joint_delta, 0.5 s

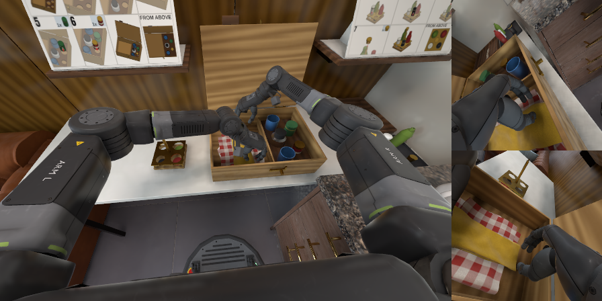R joints 80 22 -77 42 111 -72 -70, 617 -149 101, 0 0 -100, 13 99 0, 28, tips 15 25 124, 24 68 125, 7 69 125, -10 40 66, -21 39 59. L joints 84 6 -100 81 94 -43 -17, 425 -151 76, 0 0 -100, -4 100 0, 27, tips 15 -26 124, 24 -68 125, 6 -68 125, -10 -40 66, -21 -39 59. Torso joints 302. Base. Camera 86 -9 585, 60 -6 -80, -9 -100 0

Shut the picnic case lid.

R517695489688527497565501t500500500i500500500m500500500r500501500l500500499 L542540572485574460527507t500503500i500497500m500497500r500500500l500500500
